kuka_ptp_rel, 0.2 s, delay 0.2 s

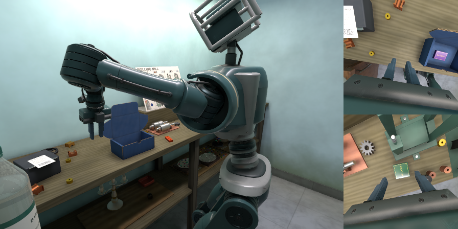R joints 109 104 -114 118 -104 80 -140, 326 -494 86, 16 -9 -98, -41 -91 2, 73. L joints 118 44 -124 100 102 -65 31, 506 221 151, 17 -6 -98, -31 -95 0, 26. Torso joints 409. Base. Camera -116 735 449, 45 -85 -27, -89 -46 0

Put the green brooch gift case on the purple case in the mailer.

R: PTP_REL {A1 -1.79, A2 -1.11, A3 -2.09, A4 -1.55, A5 -0.66, A6 -4.12, A7 0.85}
